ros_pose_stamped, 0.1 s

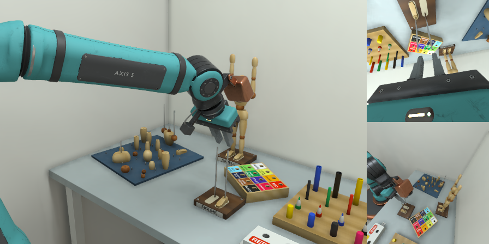R 555 -120 197, 54 3 -84, -5 100 0, 23. Camera -201 -627 577, 71 61 -34, 66 -75 2
pose: {position: {x: 0.5555, y: -0.1198, z: 0.1967}, orientation: {x: -0.023, y: 0.960, z: 0.009, w: 0.280}}
gripper: {position: 0.0228}

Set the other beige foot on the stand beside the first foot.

pose: {position: {x: 0.5793, y: -0.0709, z: 0.1827}, orientation: {x: -0.008, y: 0.965, z: 0.005, w: 0.263}}
